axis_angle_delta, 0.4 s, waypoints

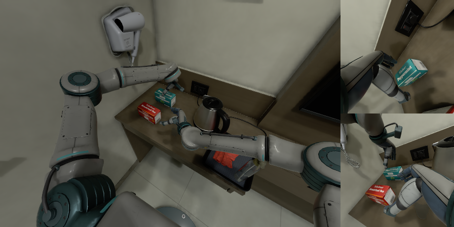R 499 258 131, 5 88 -47, 100 -4 5, 92, tips 15 -6 122, 21 100 120, 3 101 123, -12 102 120, -28 99 100. L 670 348 150, -4 42 -90, -100 1 5, 91, tips 15 6 122, 21 -100 120, 4 -100 123, -12 -101 119, -28 -99 100. Camera 120 37 626, 59 32 -74, 47 -88 0

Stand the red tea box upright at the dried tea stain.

done
